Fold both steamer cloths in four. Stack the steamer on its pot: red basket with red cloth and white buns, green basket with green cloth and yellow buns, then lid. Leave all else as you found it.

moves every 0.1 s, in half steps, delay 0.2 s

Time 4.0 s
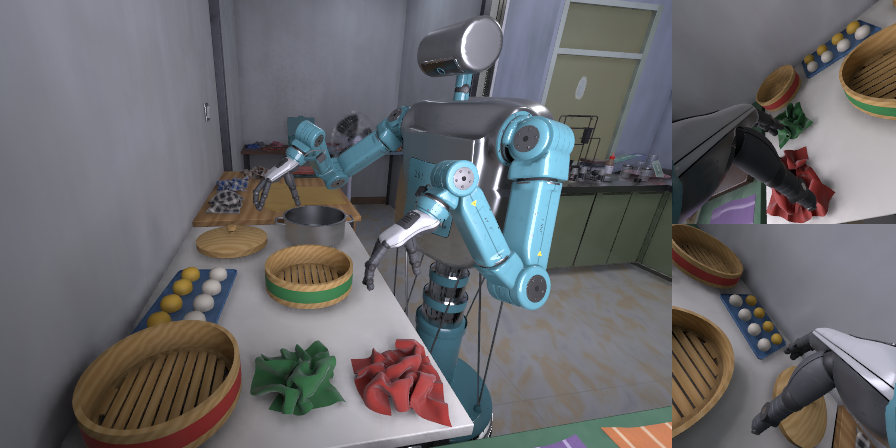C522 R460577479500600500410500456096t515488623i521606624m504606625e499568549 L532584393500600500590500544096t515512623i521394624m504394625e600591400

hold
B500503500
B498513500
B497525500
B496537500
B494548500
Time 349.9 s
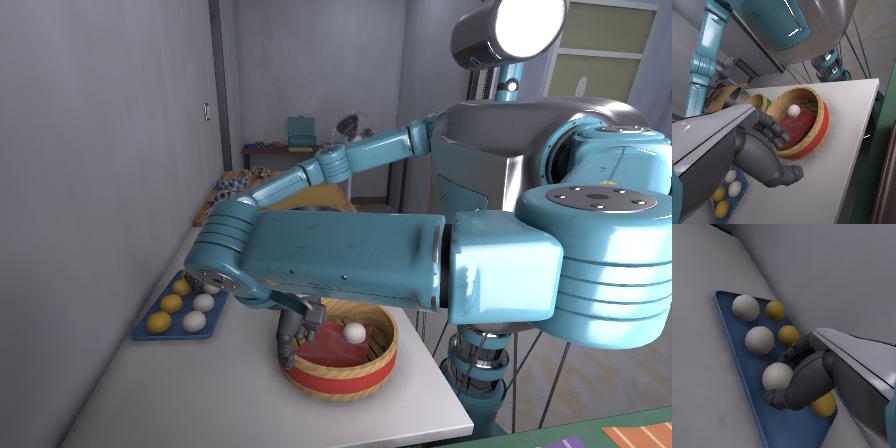C522 R422618434500600500421500439041t515519625i521575626m504575625e500546481 L491584341500600500467500405040t515480624i521425625m504425625e546527300

R524454484
R535454476500502500500
R552456466
R564458458501502498500
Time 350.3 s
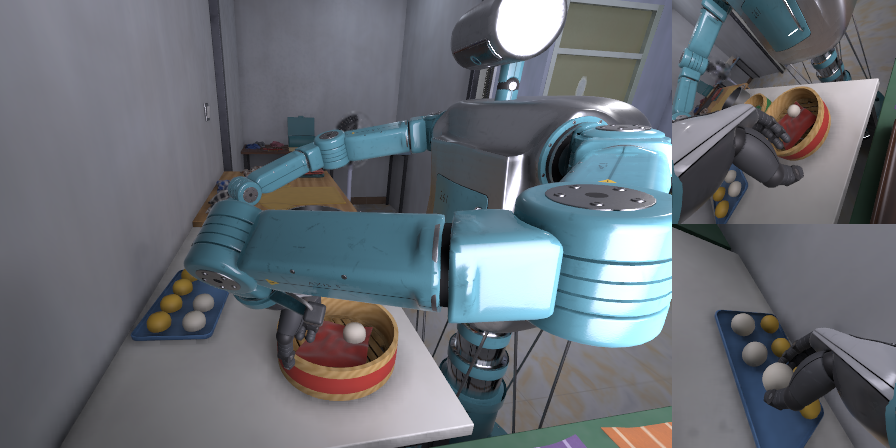C522 R426608432500600500421500439041t515519625i521575626m504575625e498537488 L491585341500600500467500405040t515480624i521425625m504425625e546527300

R574464449501502498500
R578472445500504500500i500497499m500498500
R583482444e498480499
R584490443499504497500e496488489
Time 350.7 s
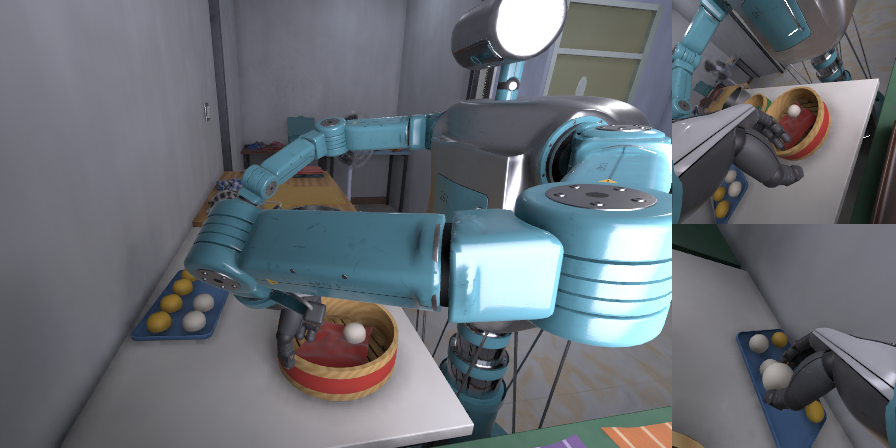C522 R439599423500600500420500440041t515519625i521575626m504575625e498528494 L491584341500600500467500405040t515480624i521425625m504425625e546527300

R587496440e495498481
R591498437501502498500e495504472
R594496434500502500500e494506463
R596496435500504500500e493508456
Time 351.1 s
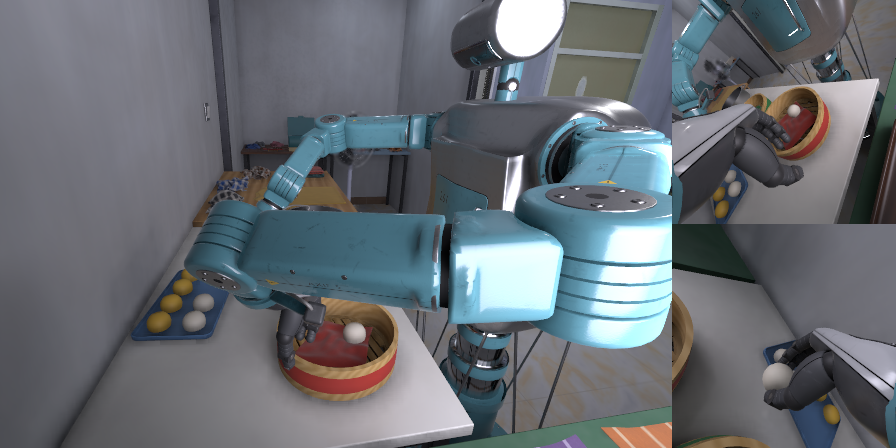C522 R457598411500600500418500442040t515519625i521574625m504575625e497526492 L491584341500600500467500405040t515480624i521425625m504425625e546527300

R594496434e494510447
R593498436500504500500e497512437
R591500437e500512435
R587500440500502500500e503516434
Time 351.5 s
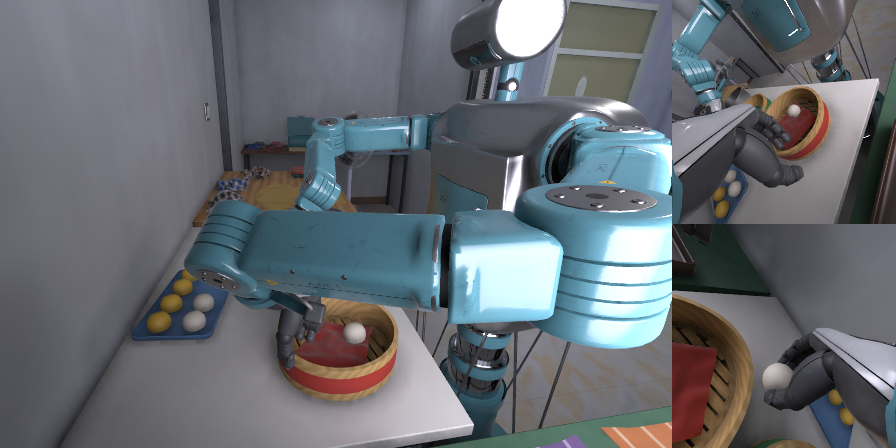C522 R476597397500600500417500444040t515519625i521574625m504574625e496528483 L491584341500600500467500405040t515480624i521425625m504425625e546527300

R581502444501502498500e506514431
R580508447501502498500e509516430
R577518448500502500500e513522429
R572530450500502500500e519530430
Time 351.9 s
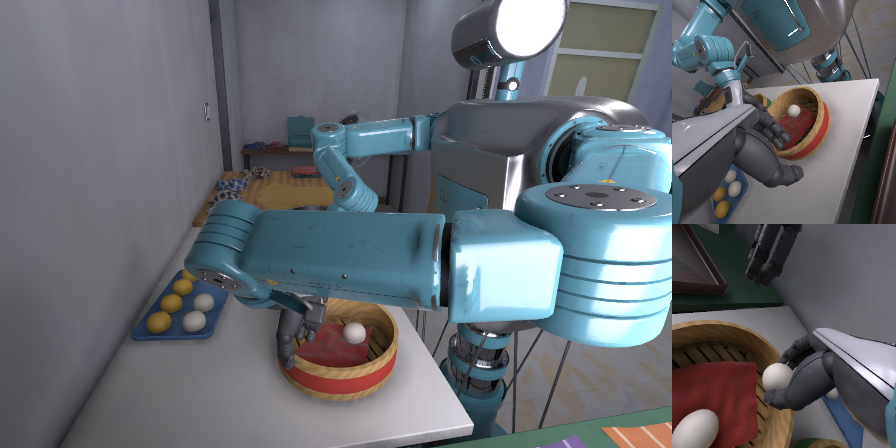C522 R494597385500600500416500446040t515519625i521574625m504574625e497530469 L491584341500600500467500405040t515480624i521425625m504425625e546527300

R557538459500502500500e522536444
R541542472e522546464
R523546486e519558486
R511552494e520564500
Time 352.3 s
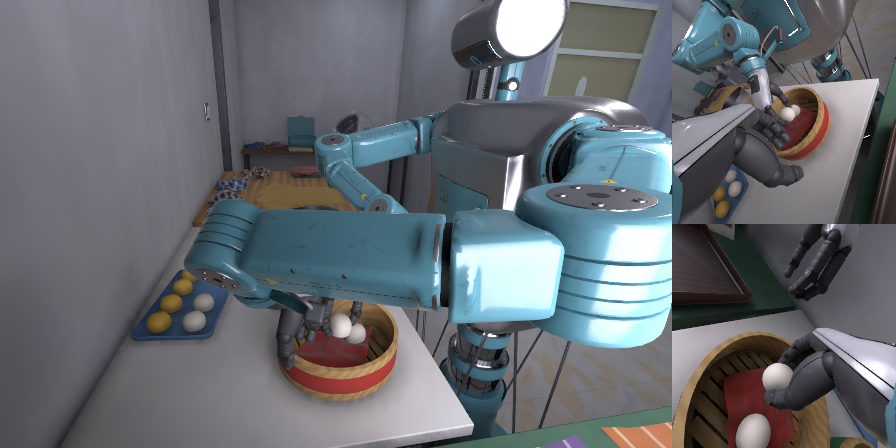C522 R507603375500600500415500447040t515519625i521574625m504574625e500536456 L491584341500600500467500405040t515480624i521425625m504425625e546527300

R504556495498500499500e522564505
R503556497e523558508
R502538501e515538505
Re507516503
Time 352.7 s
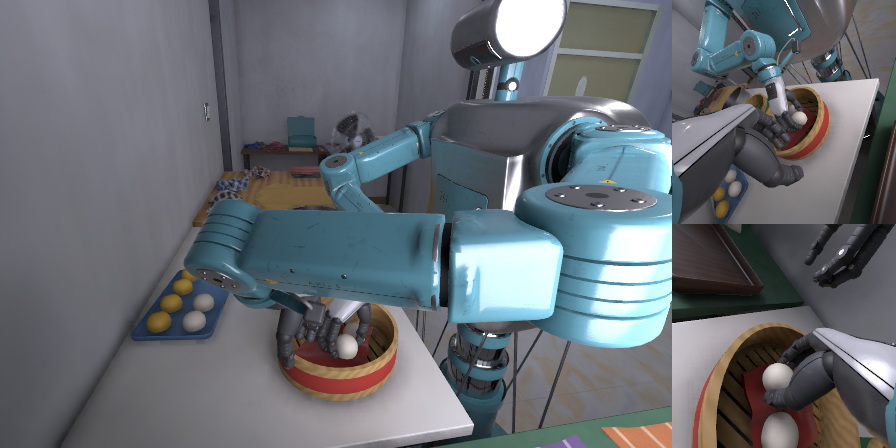C522 R510614374500600500415500447040t515519625i521574625m504574625e504548454 L491584341500600500467500405040t515480624i521425625m504425625e546527300

R498502499
hold
R500500500
hold
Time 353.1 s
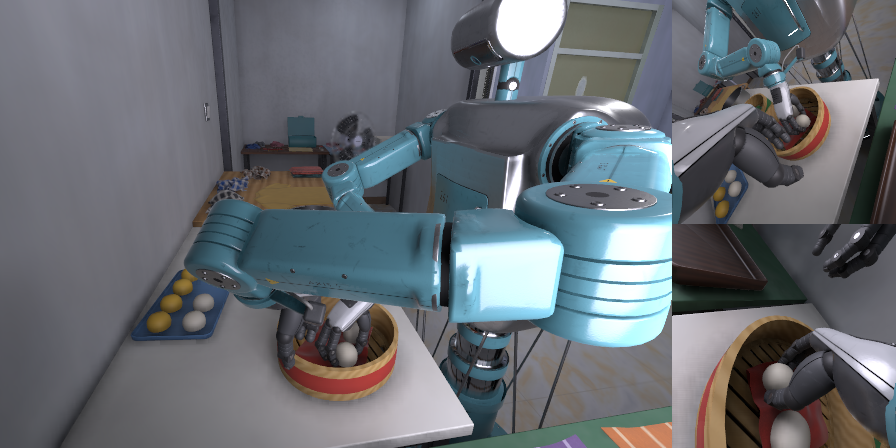C522 R510618374500600500415500447040t515519625i521574625m504574625e506553455 L491584341500600500467500405040t515480624i521425625m504425625e546527300

Ri500499500
Rt500498499i500503500m500503500
Rt500493499i500507500m500507500
Rt500492500i500508500m500508500
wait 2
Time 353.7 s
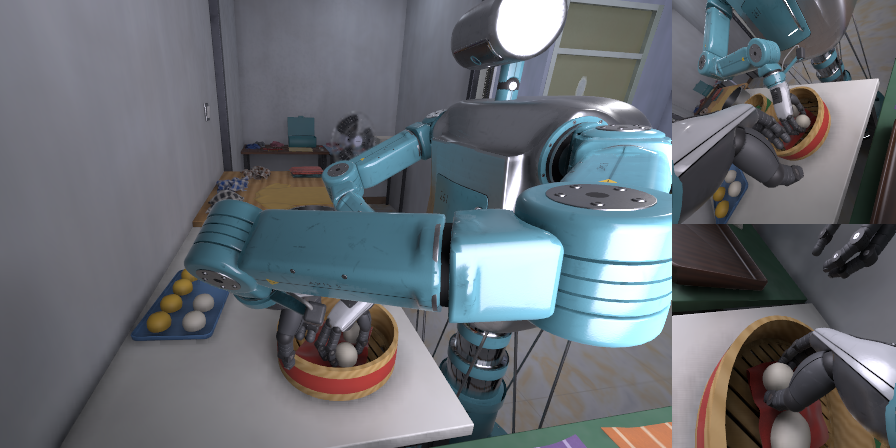C522 R510618374500600500415500447044t515517624i521577625m504577625e506553455 L491584341500600500467500405040t515480624i521425625m504425625e546527300

hold
hold
R500486500
R498462499m501501500
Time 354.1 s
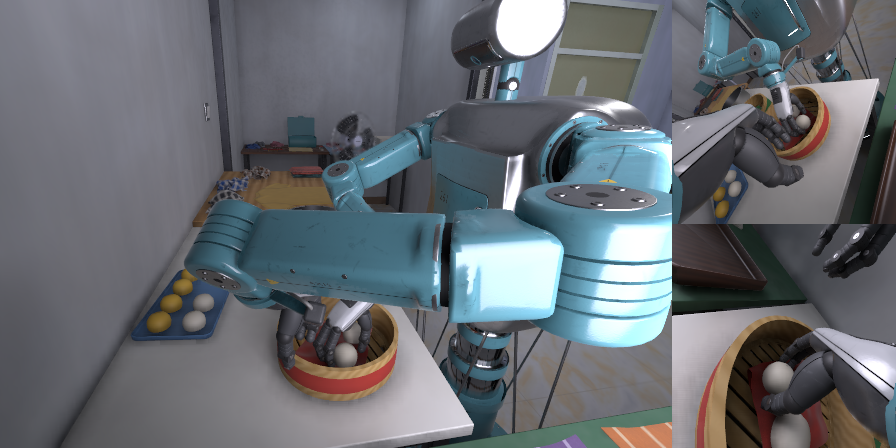C522 R510617374500600500415500447056t515511625i521583625m504582625e506553455 L491584341500600500467500405040t515480624i521425625m504425625e546527300

R497444501
R497444503
R486450507
R475456513e483468514
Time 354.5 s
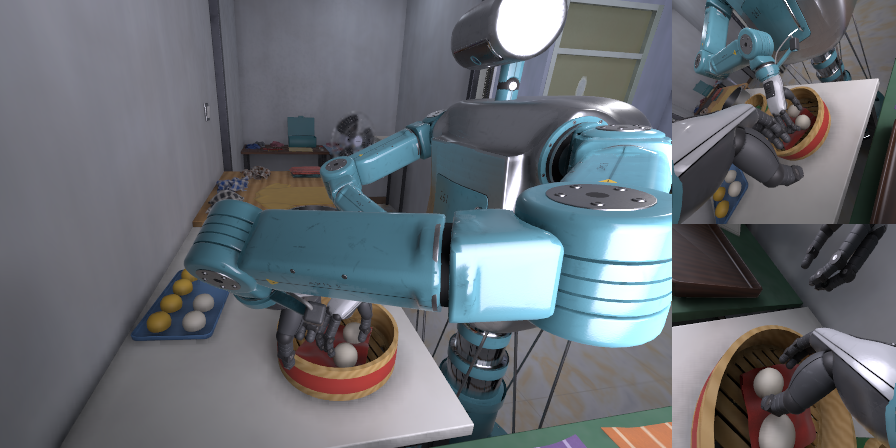C522 R510609374500600499415500447057t515511625i521583625m505583625e505551455 L491584341500600500467500405040t515480624i521425625m504425625e546527300

R456460522m499500500
R434464532
R419474541
R414484543499502502500
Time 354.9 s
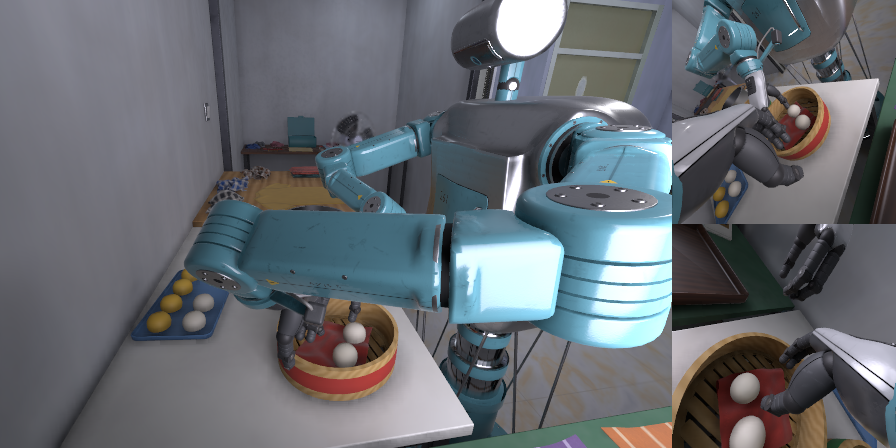C522 R503600377500600500415500447057t515511625i521583625m504583625e501545459 L491584341500600500467500405040t515480624i521425625m504425625e546527300

R411494544e489480556
R408500545499500502500e490480552
R402502549e495484552
R400502550e496488549
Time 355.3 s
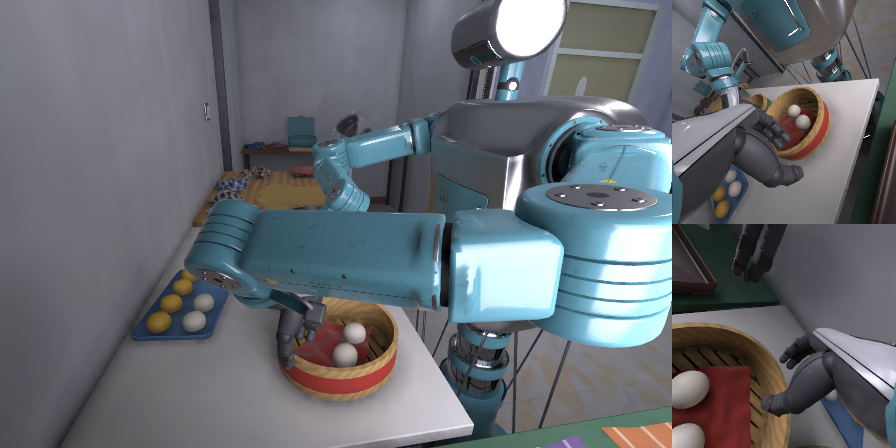C522 R485597386499600499415499448057t515511625i521583625m504583625e498540471 L491584341500600500467500405040t515480624i521425625m504425625e546527300

R397500551499500502500e500488541
R399504552e500490535
R400502550e500490526
R403504547e500496515
